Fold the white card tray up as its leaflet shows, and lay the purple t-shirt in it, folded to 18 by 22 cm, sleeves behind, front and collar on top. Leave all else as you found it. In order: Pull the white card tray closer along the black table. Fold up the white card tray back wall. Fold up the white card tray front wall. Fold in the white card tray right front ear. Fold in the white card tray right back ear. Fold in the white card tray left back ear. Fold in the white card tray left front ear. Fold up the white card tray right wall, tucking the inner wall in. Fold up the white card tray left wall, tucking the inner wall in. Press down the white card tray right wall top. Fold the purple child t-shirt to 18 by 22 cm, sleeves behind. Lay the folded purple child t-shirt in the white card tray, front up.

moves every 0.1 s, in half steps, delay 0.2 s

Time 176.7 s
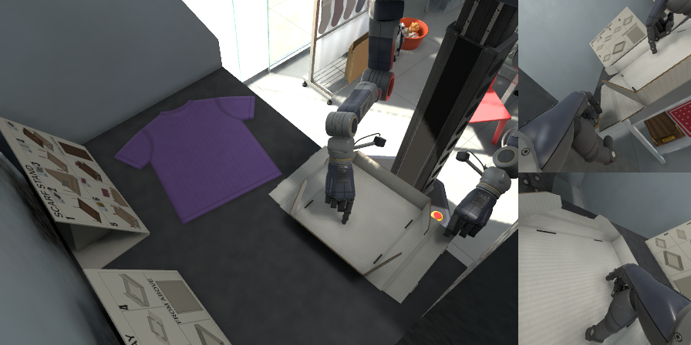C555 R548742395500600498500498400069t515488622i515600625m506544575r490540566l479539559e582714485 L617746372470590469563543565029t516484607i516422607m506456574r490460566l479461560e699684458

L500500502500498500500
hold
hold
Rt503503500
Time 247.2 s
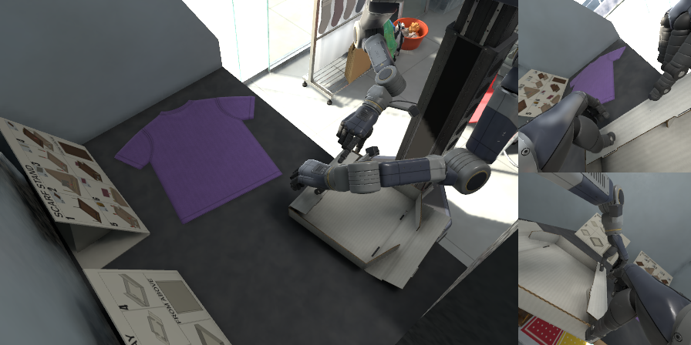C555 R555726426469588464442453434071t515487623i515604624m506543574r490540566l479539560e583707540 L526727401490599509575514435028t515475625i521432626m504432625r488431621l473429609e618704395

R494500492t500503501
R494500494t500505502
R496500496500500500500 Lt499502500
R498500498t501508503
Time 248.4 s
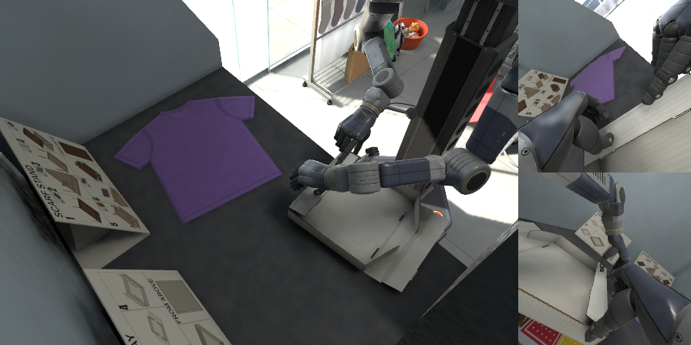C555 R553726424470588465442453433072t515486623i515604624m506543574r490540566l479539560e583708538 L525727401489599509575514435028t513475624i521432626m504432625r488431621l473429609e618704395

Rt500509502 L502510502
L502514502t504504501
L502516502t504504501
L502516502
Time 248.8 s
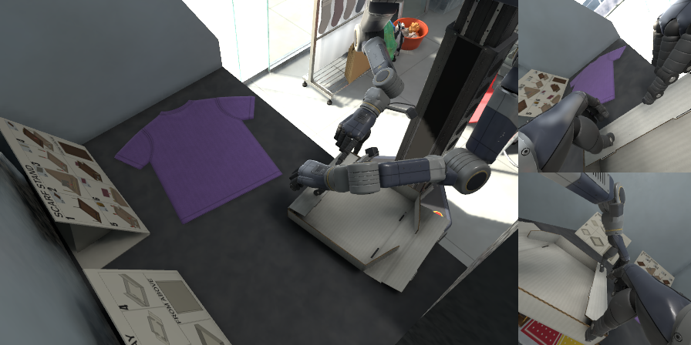C555 R553726424470588465442453433071t515487623i515604624m506543574r490540566l479539560e583708538 L525728401489599509575514435030t514475624i521430626m504430625r488429621l473428609e618704395

L502514502
L502514502t503504500
L504516502t503504500
L504516504
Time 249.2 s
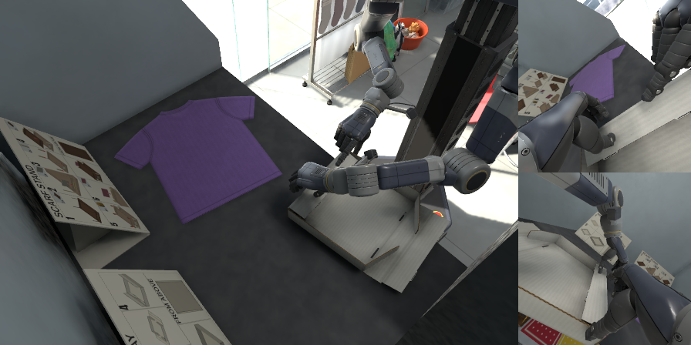C555 R553726424470588465442453433070t515488623i515604624m506543574r490540566l479539560e583708538 L525730401489599509575514435031t515476625i521430626m504430625r488429621l473428609e619704395

L502516504
L500516504
Rt500507502 L500518504t501501501
Rt500506501 L500518504
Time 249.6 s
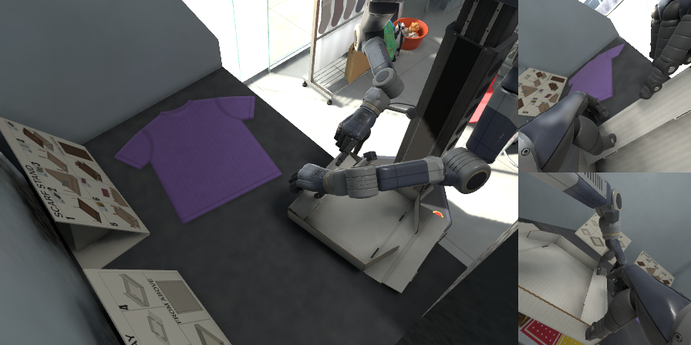C555 R553726424470588465442453433070t515488623i515604624m506543574r490540566l479539560e583708538 L525732401489599509575514435033t517478624i521430626m504430625r488429621l473428609e619704395

Rt500504500 L500518504t500500501
Lt499500500
L502512504t499499500
Rt500504501 Lt499499500
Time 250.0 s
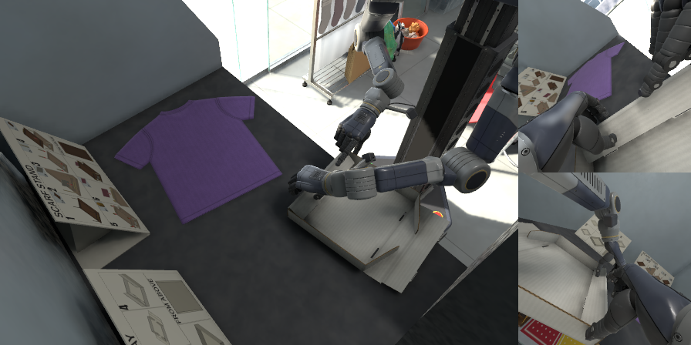C555 R553726424470588465442453433070t515489623i515604624m506543574r490540566l479539560e583708538 L524734401489599509575514435033t517478625i521430626m504430625r488429621l473428609e619705396

Rt500503501 Lt499499500
hold
Lt499499500
Rt500505501
Lt499499500
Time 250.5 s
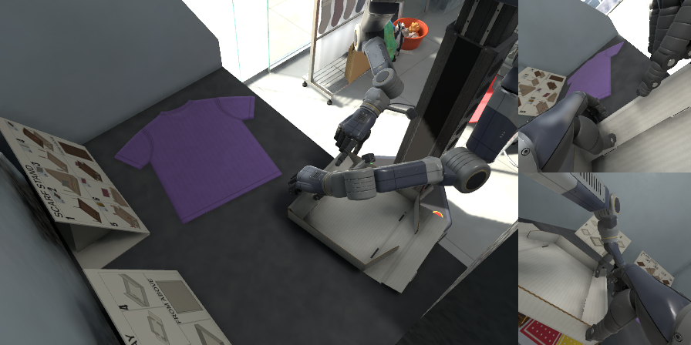C555 R553726424469588464442453434071t515488622i515604624m506543574r490540566l479539560e583708538 L525734401489599509575514435033t516478624i521430626m504430625r488429621l473428609e619705396

Lt499498500
hold
Rt501503501
hold
Lt500498500
hold
Rt502504501
hold
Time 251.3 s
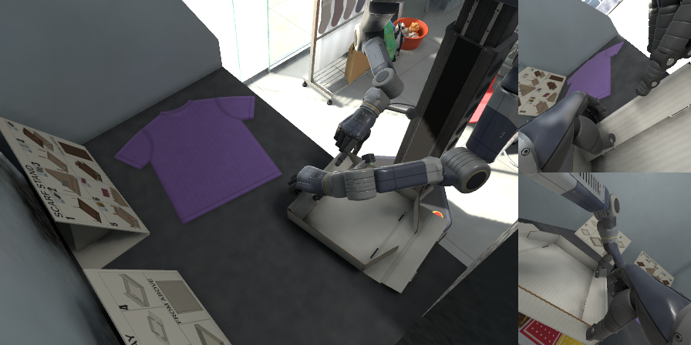C555 R553726424469588464442453434070t514489623i515604624m506543574r490540566l479539560e583708538 L525734401489599509575514435032t514477624i521430626m504430625r488429621l473428609e619705396

hold
Lt501497500
hold
Rt502502500
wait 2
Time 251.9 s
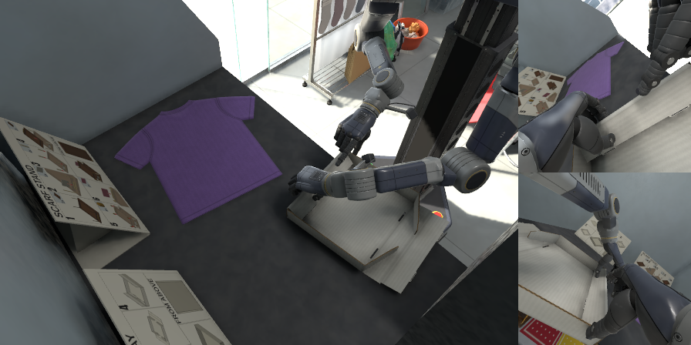C555 R553726424469588464442453433069t515490623i515604624m506543574r490540566l479539560e583708538 L525734401489599509575514435032t514477624i521430626m504430625r488429621l473428609e619705396

Lt502497500
Rt501503501
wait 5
Rt501503500
hold
hold
Rt501503501
hold
Lt502498500
hold
hold
hold
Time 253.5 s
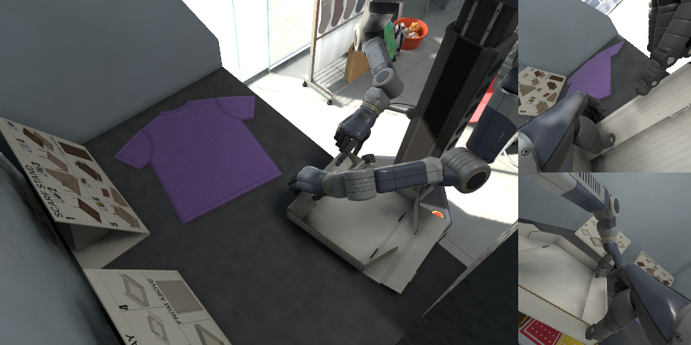C555 R553726424469588464442453434069t516489623i515604624m506543574r490540566l479539560e583708538 L525734401489599509575514435031t515477625i521430626m504430625r488429621l473428609e619705396

hold
Lt503497500
L500508504
L500512506
L498514506
L498516506
Rt500502500 L498516506
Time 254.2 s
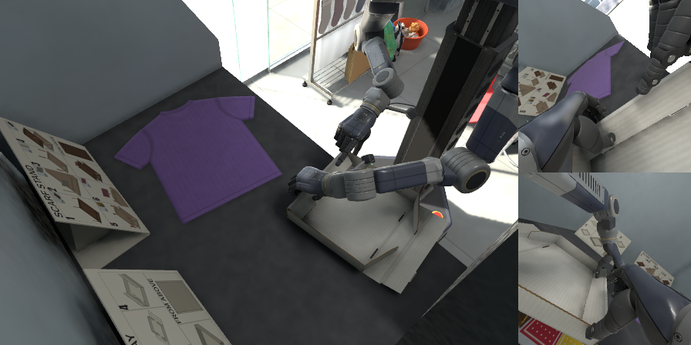C555 R553726424469588464442453434069t516490623i515604624m506543574r490540566l479539560e583708538 L524735401489599509575514435031t515476624i521430626m504430625r488429621l473428609e619705396

Lt501499500
L502510506
Lt501501500
hold
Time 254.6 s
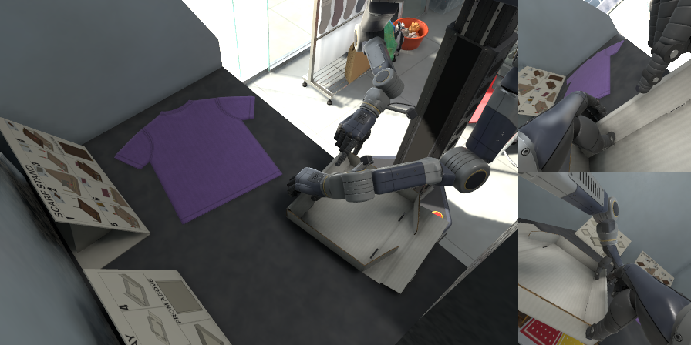C555 R553726424469588464442453434069t515490622i515604624m506543574r490540566l479539560e583708538 L524736401489599509575514435030t516475624i521430626m504430625r488429621l473428609e619705396

Lt501501500
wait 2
L502508504t500502501i500506500m500505500r500505500l500505500
L500510504
L500510504i500507500m500505500r500505500l500505500
L500508504i500507500m500505500r500505500l500505500
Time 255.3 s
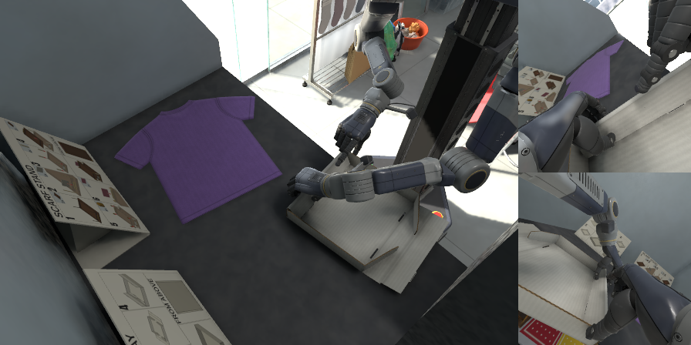C555 R553726424469588464442453434069t515490622i515604624m506543574r490540566l479539560e583708538 L524737402489599509575514435030t515477624i521431626m504431625r488430621l473429609e619705396

L500510502i500507500m500505500r500505500l500505500
Li500507500m500506500r500505500l500505500
Lt500499500i500502499m500506500r500505500l500505500
L502508502m500506500r500505500l500505500
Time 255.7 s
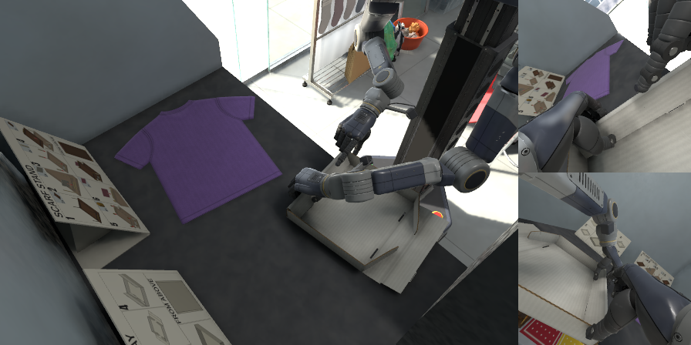C555 R553726424469588464442453434069t515490622i515604624m506543574r490540566l479539560e583708538 L524737402489599509575514435024t515479625i521440626m504438626r488437622l473436609e619705396

Lt500490499i500507498m500501499r500508500l500508500
Lt501478495i499513496m500503497r500502499l500501500
Lt503467490i499518494m500506496r501505498l501503499
L504508500t503467488i499518492m501507496r501506498l501504499
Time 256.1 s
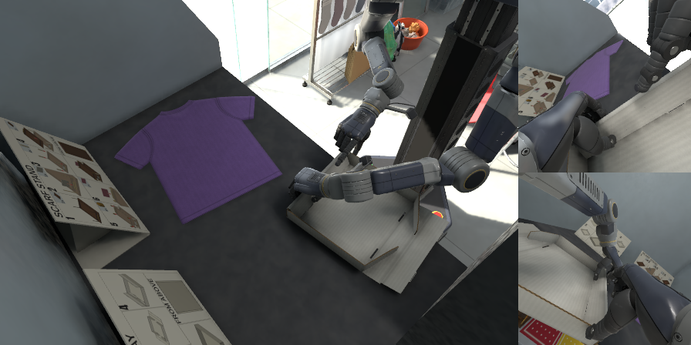C555 R553726424469588464442453434069t516490622i515604624m506543574r490540566l479539560e583708538 L523737402489599509575514435022t515479625i521442626m504442626r487442622l472441610e619705396

Lt503468489i499520492m501508497r501505498l501503499
Lm501509497l501503499
Lr500505498l501504499
Lt504468488m500508497l502503499
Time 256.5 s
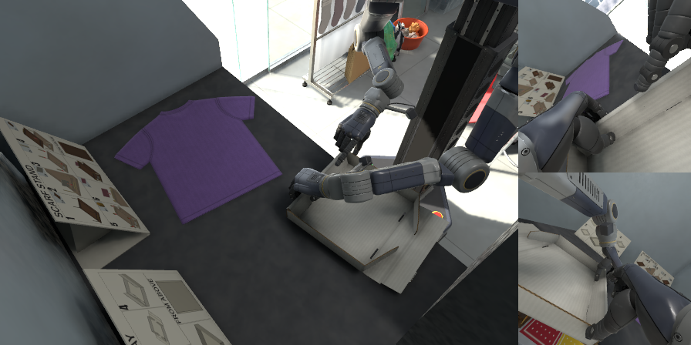C555 R553726424469588464442453434069t516490622i515604624m506543574r490540566l479539560e583708538 L523738402489599509574514435016t515475624i520444626m504443624r488443622l472442610e619705396

hold
hold
Rt499502500
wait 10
Li503520492m500507497r501505498l501502499
hold
hold
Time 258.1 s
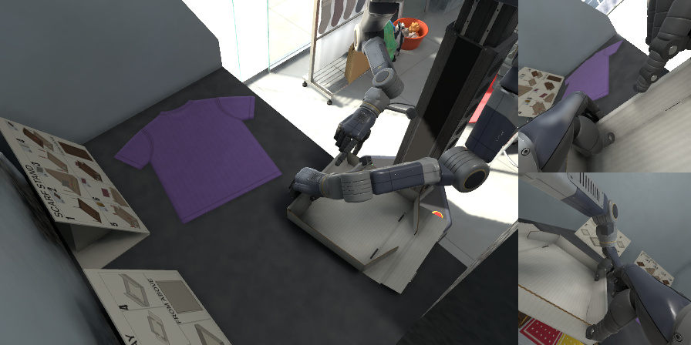C555 R553726424469588464442453434069t516490622i515604624m506543574r490540566l479539560e583708538 L523737402489599509574514434015t514475624i517445626m504444625r487443622l472442609e619705396

hold
hold
hold
hold
hold
hold
hold
hold
hold
Rt499502500
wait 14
Lt504469489i501519492m501506498
hold
hold
Li499517493m501506497
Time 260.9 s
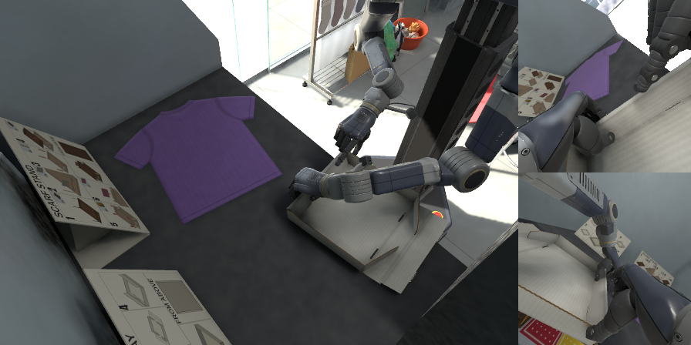C555 R553726424469588464442453434069t515490622i515604624m506543574r490540566l479539560e583708538 L523737402489599509574514435015t515475624i520445626m503444625r487443622l472442609e619705396

hold
hold
hold
hold
hold
hold
Lr500506497l502503499
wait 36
Lr502507497l501502499
hold
hold
hold
hold
hold
hold
hold
hold
hold
hold
hold
hold
hold
hold
hold
hold
hold
hold
L508506500504500506500t503476493i499514494m500504498r500505498l501501500
L510506498510500512500t501492498i500505498m500501499r500502499
L512506496512500512500t500501500i500499500m500499500r500499500l500499500
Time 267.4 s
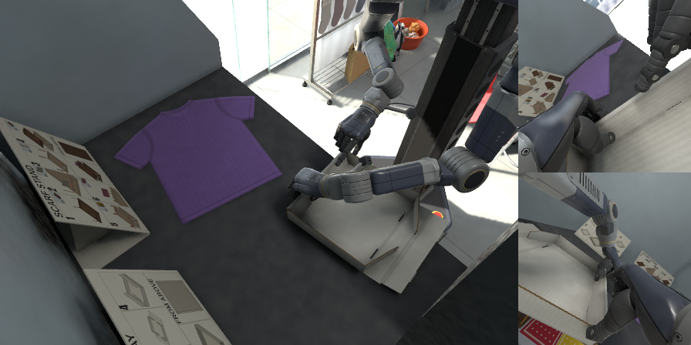C555 R553726424469588464442453434069t515490622i515604624m506543574r490540566l479539560e583708538 L523737402489599510574515435015t515475624i522445626m504444625r488443621l473442609e619705396

L512506496512500512500t500502500i499499500m500499500r500498500l500499500
L510506498513500514500t500503500i499498500m500498500r500498499l500498500
L510506498513498514500t500504500i500497499m500497499r500497499l500498500
L510504498513498514500t500507500i500486499m500490499r500489500l500494499
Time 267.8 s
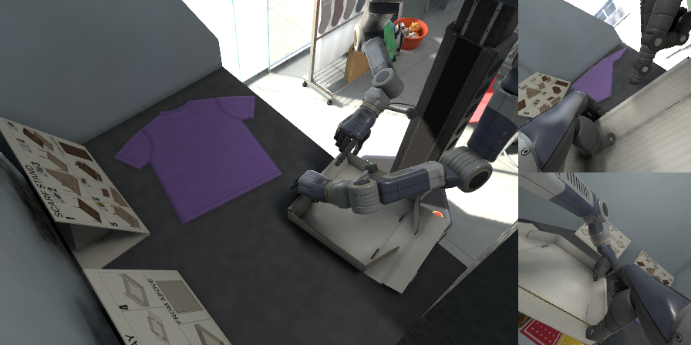C555 R553726424469588464442453434069t516490622i515604624m506543574r490540566l479539560e583708538 L524738401480596518572527436021t515477624i522441627m504441626r487440622l472438610e622707398

L508502498513500514500i499484498m500488499r501489500l501494499
Rt500502501 L508502498511500514500i499491499m500492500r500493500l501493499
L506502496511500514500t501500500i499500499m500498500r500499500l501492499
L504502498t501489500i500506500m500502500r500506500l500499500
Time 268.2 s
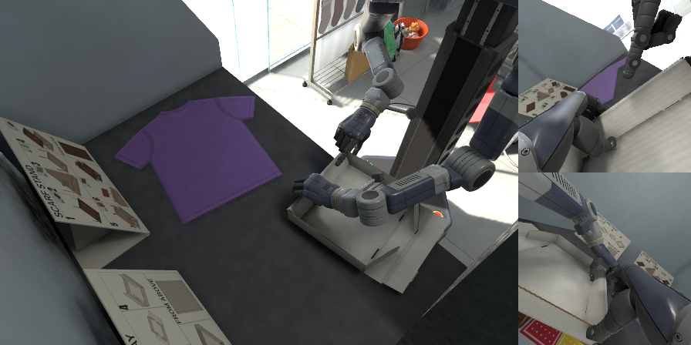C555 R553726424469588464442453434068t515490622i515604624m506543574r490540566l479539560e583708538 L525738401470592526569540439040t514483624i521427625m504429625r488429622l472430609e625709400

Ll500501500
Lt501491499m500502500r500502499l500501501
Lt501490499i500503500m500502500r500503499l500502500
L502500502t501489498i500504499m500503500l500502500
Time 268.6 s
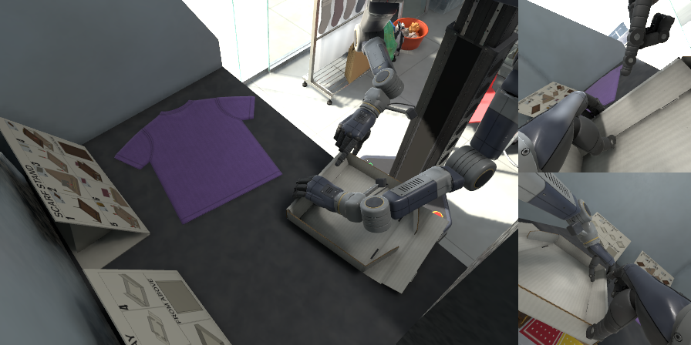C555 R553726424469588464442453434068t515490623i515604624m506543574r490540566l479539560e583708538 L526738400466589529567545441034t514479625i521431625m504430625r488431622l472425609e626709401

Rt501501500 Lt501488498i500505499r500502499
Lt501488498i500506499m500504499r500503499l501502500
Lt501488498i500507499m500504499l501503500
Rt501501500 L500500502t501488497i500507498m500505498
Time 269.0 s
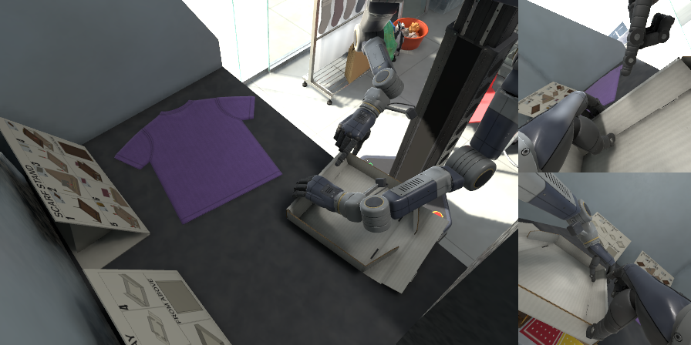C555 R553726424469588464442453434068t515491623i515604624m506543574r490540566l479539560e583708538 L526738400466589529567545441029t515476624i521432625m504432625r487431621l472425609e626709401

L500500504t501487497i500508498m500506499
L498500504t501486497i499508498r500503500l500503500
Rt501501500 L498500504t501486496i499508498
L498500504t502484496i500509498m500505499r501503500
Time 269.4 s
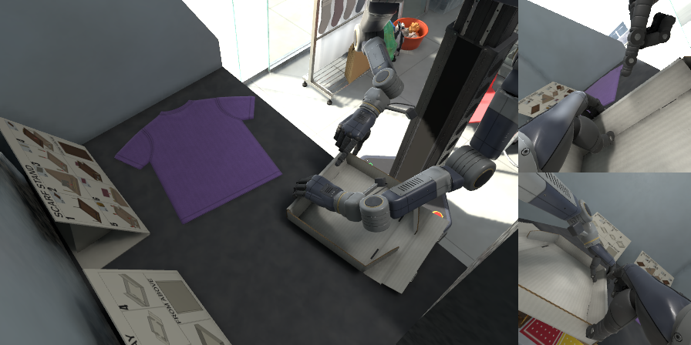C555 R553726424469588464442453434068t516491622i515604624m506543574r490540566l479539560e583708538 L525738401466589529567545441023t515473624i521435625m504434625r487432621l473427609e626709401

L498500504t502483495i500509498m500505498r501504499l500503500
Lt502481495i500510498m500506498
L500500502502500502500t502480494i499510497m500506498
Lt502478493i499511497
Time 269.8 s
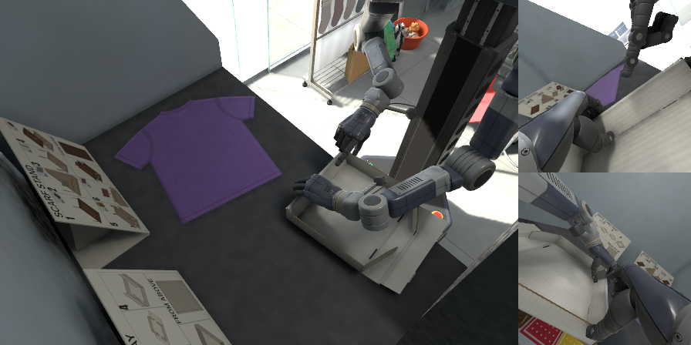C555 R553726424469588464442453434067t516491622i515604624m506543574r490540566l479539560e583708538 L525738401467590529567545441022t514473624i521436625m504435625r488434621l472428609e626709401

hold
Lt503476492i500511496m500506497l501503500
hold
Lt503474491i500512496m501507497r500504499
hold
Rt501501500 Lt503472490i499514496l500503500
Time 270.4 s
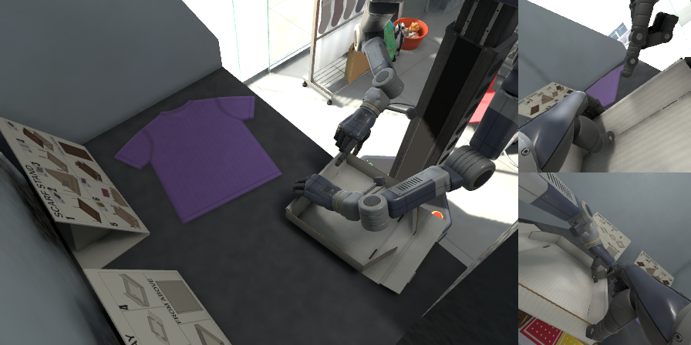C555 R553726424469588464442453434067t516491622i515604624m506543574r490540566l479539560e583708538 L525738401466589530567545441021t514472624i521436625m504436625r488434621l473428609e625709401

hold
Lt503470489i499515495m500508497r500504499
Lt504468488i500516494m500510497l500504500
hold
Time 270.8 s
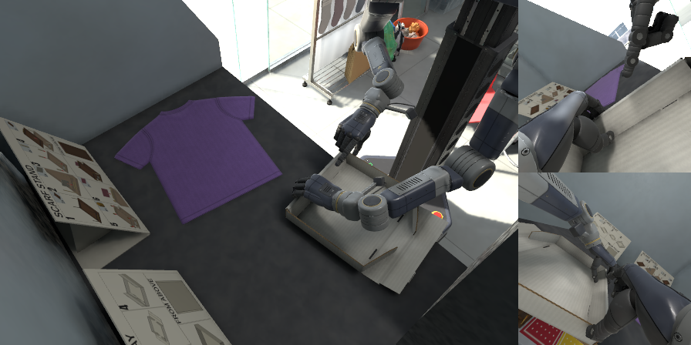C555 R553726424469588464442453434067t516491622i515604624m506543574r490540566l479539560e583708538 L524738401466589530567545440021t514472624i521437625m505436625r488434621l472429609e625709401

Lt504467487i499517494r500505499
Lt504466486i499518494m500510496l501504499
Lt504465485i499519493m500511496r501505499l501505499
hold
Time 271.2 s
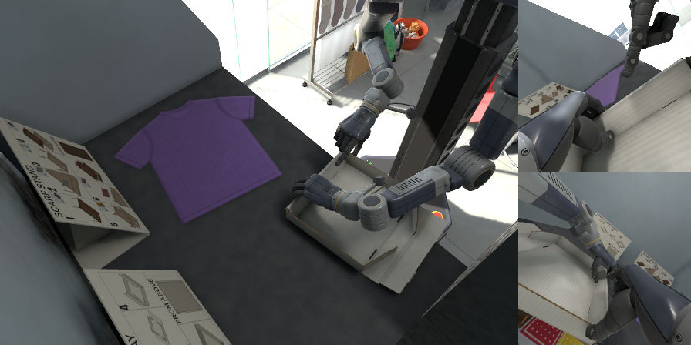C555 R553726424469588464442453434067t516491622i515604624m506543574r490540566l479539560e583708538 L524738401466589530567545440018t515471624i521437625m504437625r487435621l472429610e625709401

Lt504465484i498519493m501511496r501505499
hold
hold
Li500519493m500511496r500505499l500504500
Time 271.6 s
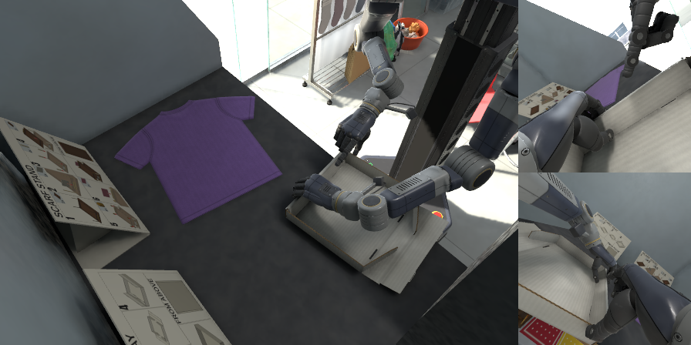C555 R553726424469588464442453434067t517491622i515604624m506543574r490540566l479539560e583708538 L524738401466589530566545440014t515468624i521439625m504439625r488436621l473431609e625709401

hold
hold
Lt505468486m500511496r500505499l501504499
hold
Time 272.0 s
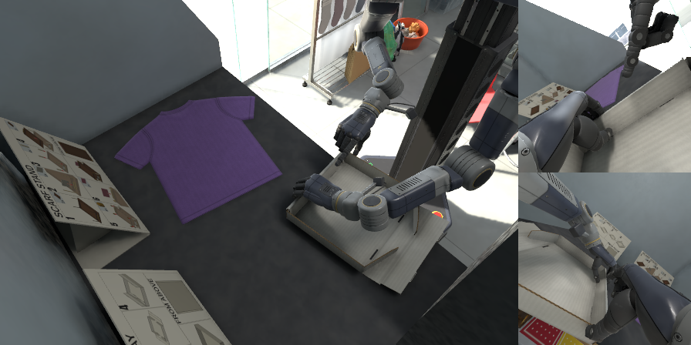C555 R553726424469588464442453434067t517491622i515604624m506543574r490540566l479539560e583708538 L524738402466589530566545441010t514466623i519441624m504440624r488438621l472433609e625709401

Li501518493l501504499
Rt499501500 Lt505469485i500518492m501511495r500505499
hold
hold
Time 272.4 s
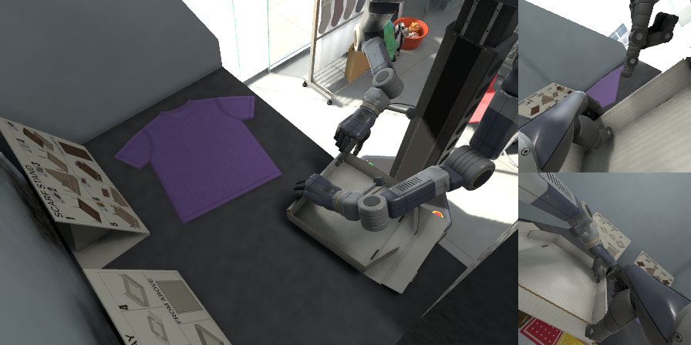C555 R553726424469588464442453434067t517491622i515604624m506543574r490540566l479539560e583708538 L524738401466589530566546441006t514464623i520442624m504442624r488440621l472435608e625709401

Li502518493r501505499l501503500
hold
Rt499501501
hold
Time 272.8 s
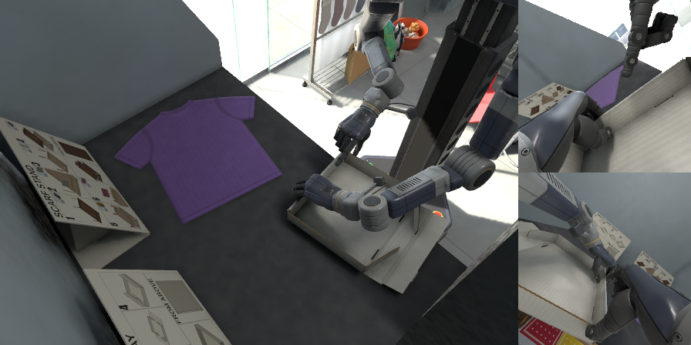C555 R553726424469588464442453434067t517491622i515604624m506543574r490540566l479539560e583708538 L524738401466589530566545441005t514463623i518443624m504443624r487441622l472436608e625709401

Rt498501500
hold
hold
Lt504469485r500506498l499503500
hold
hold
Ll501505499
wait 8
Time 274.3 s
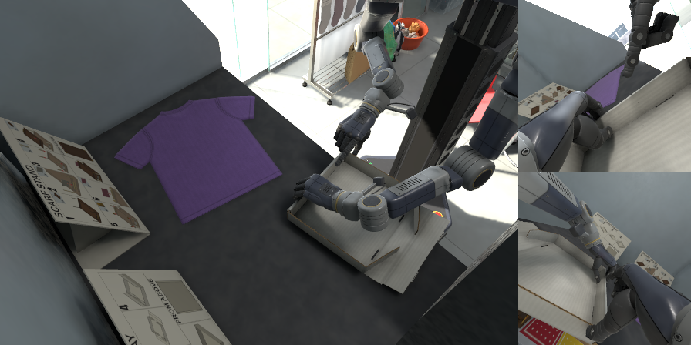C555 R553726424469588464442453434068t516491622i515604624m506543574r490540566l479539560e583708538 L524738401466589530566545440005t515464623i522444625m504444624r487443622l472438609e625709400

hold
hold
hold
hold
hold
hold
hold
hold
hold
hold
hold
Lt503470486i499517493m500509496r501506498l501505499
hold
hold
hold
hold
hold
hold
hold
hold
hold
hold
hold
hold
hold
Rt500501501
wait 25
Lr501506498l502505499
hold
hold
hold
hold
hold
hold
hold
hold
hold
hold
hold
hold
hold
hold
hold
hold
hold
hold
hold
hold
hold
hold
Lt502470487m501508497r501507497l500505498
hold
hold
R502490508
R503482516502500498500
R501484518512500492500t500499500
